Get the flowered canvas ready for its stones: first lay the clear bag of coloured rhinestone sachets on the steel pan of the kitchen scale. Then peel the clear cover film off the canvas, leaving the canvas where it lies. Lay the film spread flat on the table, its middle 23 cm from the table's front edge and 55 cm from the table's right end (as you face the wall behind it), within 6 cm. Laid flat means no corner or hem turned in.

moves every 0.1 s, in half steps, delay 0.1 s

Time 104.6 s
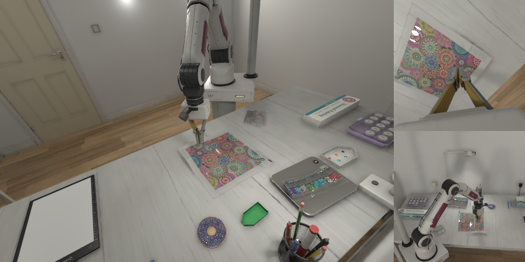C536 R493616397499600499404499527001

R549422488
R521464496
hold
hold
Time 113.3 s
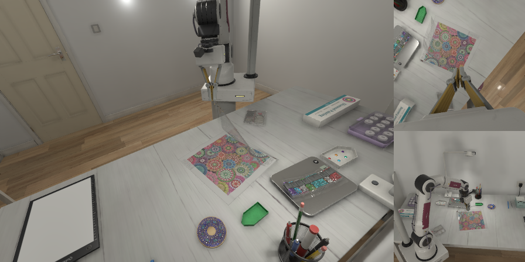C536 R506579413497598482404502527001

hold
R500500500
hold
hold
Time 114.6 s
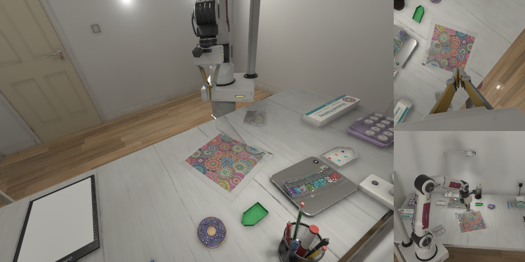C536 R505579414497598483404501527001

R569456413487498498500
R572452406486498497500
R571450409483498496500
R564446413483500496500
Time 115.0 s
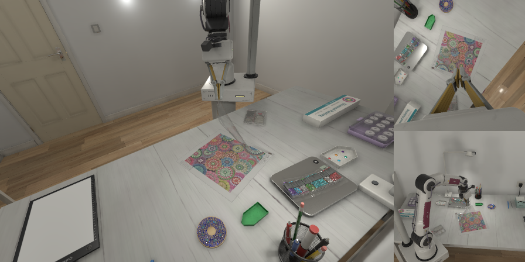C536 R514573402497597478404503526001

R552444424483500496500
R539444434482500497500
R522446440483500499500
R507450439484500501500
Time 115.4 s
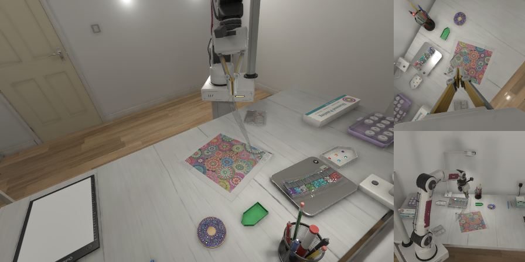C536 R524564389499595469404507526001

R486458436487500501500
R467470436489500502500
R451482436490500504500
R443492439
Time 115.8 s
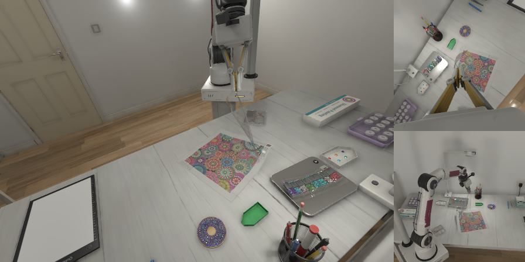C536 R523556379498592462404508525001

R440498441496500505500
R441504447
R458504462
hold
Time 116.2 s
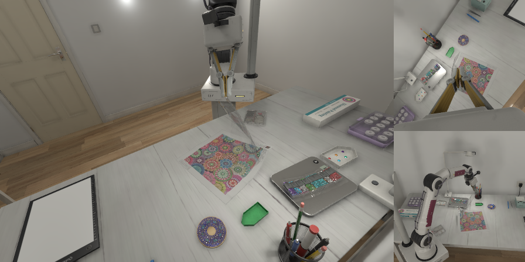C536 R514556369497591460403507525001

hold
hold
hold
hold
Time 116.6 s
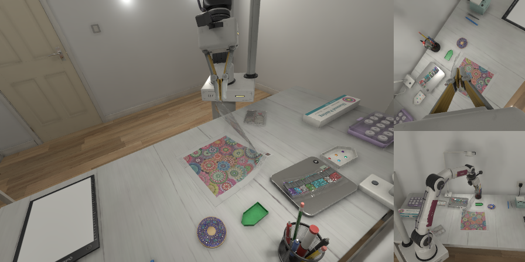C536 R511556366496591459403507525001

hold
hold
hold
hold
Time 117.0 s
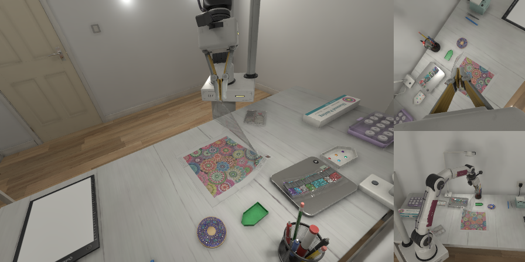C536 R511556366496591459403507525001

R534488514497500499500
R570476530495500496500
R601464541492500495500
R606458543493498493500
